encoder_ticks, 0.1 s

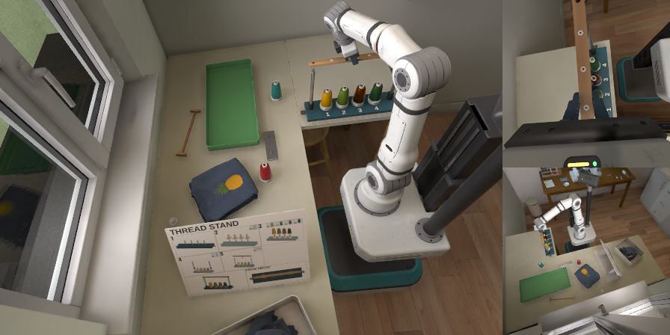R joints 73 1 107 -27 72 117, 90 -428 1064, -40 -16 -90, 0 99 -17, 23. Torso joints 374. Base. Camera 439 497 1907, 6 -52 -85, -99 7 -11
2881,2062,3261,1745,2865,3379,23,374,0,0,2048

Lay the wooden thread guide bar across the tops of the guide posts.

2880,2062,3264,1745,2862,3381,13,374,0,0,2048
